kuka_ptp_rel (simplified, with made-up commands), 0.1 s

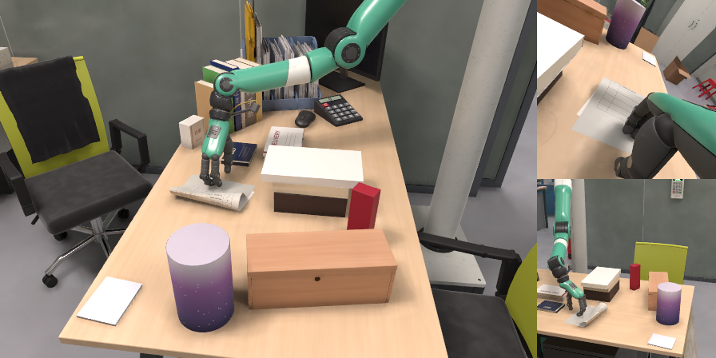R joints -18 33 50 26 -66 -58, 676 293 754, -6 -11 -99, 34 93 -12, 45, tips 22 25 153, 29 90 155, 6 91 155. Camera 430 1356 1452, 8 -83 -55, -100 -10 0

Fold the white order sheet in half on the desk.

GRIP(46.8)
